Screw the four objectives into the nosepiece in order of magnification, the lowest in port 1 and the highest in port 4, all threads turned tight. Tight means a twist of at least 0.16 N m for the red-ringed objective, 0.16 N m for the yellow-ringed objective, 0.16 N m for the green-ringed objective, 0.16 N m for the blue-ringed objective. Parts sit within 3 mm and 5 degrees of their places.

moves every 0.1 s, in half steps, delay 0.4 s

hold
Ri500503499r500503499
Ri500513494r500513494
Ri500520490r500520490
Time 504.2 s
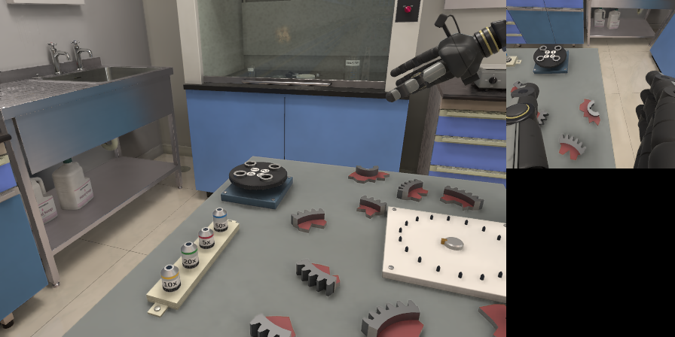C523 R588542471425554537544499590152t500408676i530590678m500590678r470590678e650391468

Ri500527483r500527483
Ri500521485r500521485
Ri500513490r500513490
Ri500507494r500507494
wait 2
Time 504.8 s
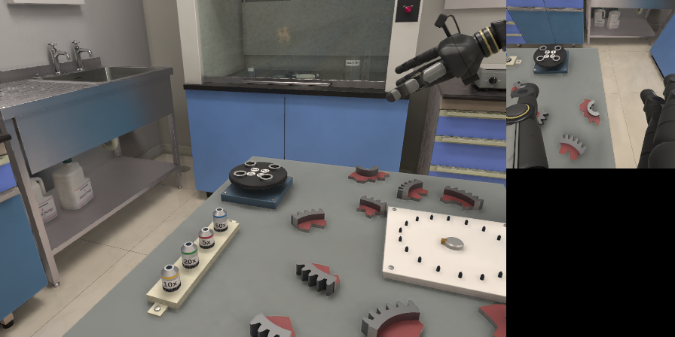C523 R588542471425554537544499590152t500407676i530618663m500590678r470618663e650391468

R492502497503498497500t500504500m500497500
R477502492506494493500t500507500m500493500
R455506483512490487500t500510500m500490500
R435508476517486478500t500510499m500490499
R423512472520482475500t500509499m500490499e401492504
R418512471522480472500t500508500m500490500e394492498
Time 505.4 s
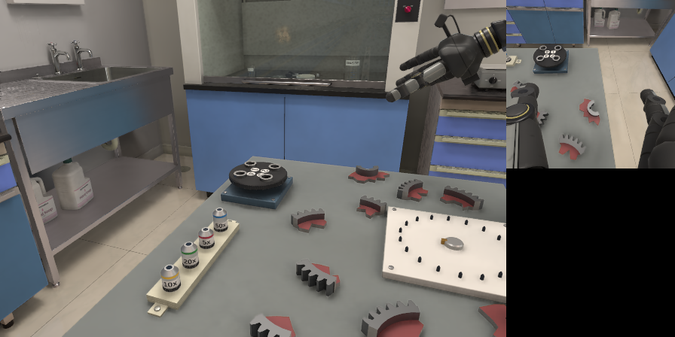C523 R588542471425555537543497590152t500410676i530625657m500588678r470625657e648391469

R420512471522478472500t500507500m500490500e382490489
R423510472520478475500t500506500m500490500e373486480
R423510472519478476500t500507500m500489500
R425510471519480476500t500507499m500489500
R427510470516478475500t500508499m500489500
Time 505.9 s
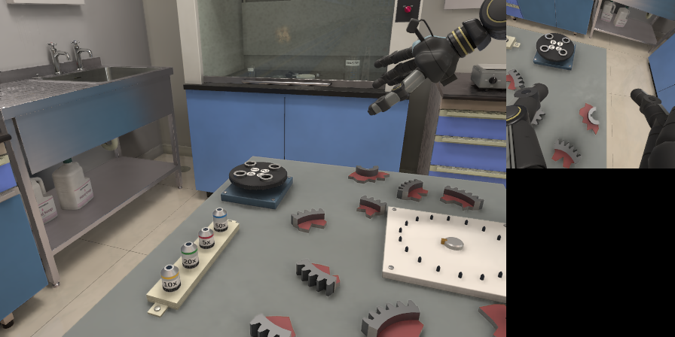C523 R570545465431563536527475593124t500424676i530625657m500571678r470625657e623390469

R428512470516478475500t500508500m500489500
R428510470516476475500t500509500m500489500
R428510468516476475500t500509500m500488500
R428510468516476475500t500509500m500488500
R429512465516474475500t500509500m500488500
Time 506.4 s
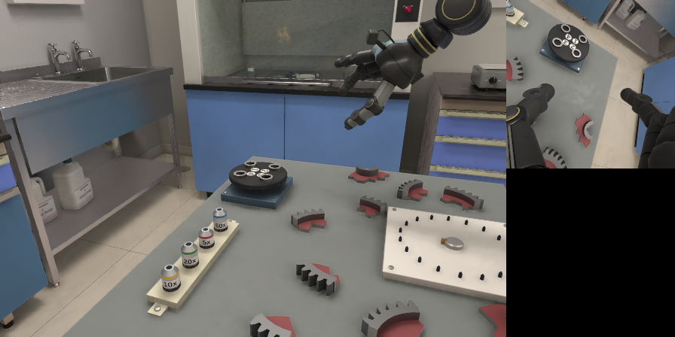C523 R551548457438571534501458591097t500434676i530625657m500554678r470625657e591386459

R426514464514472475500t500509500m500489500
R428514463513472473500t500510500m500495500
R427512461513470473500t500511500m500495500
R428512457513468472500t500512500e430488413
R425514454513466472500t500512500m500498500e447492428
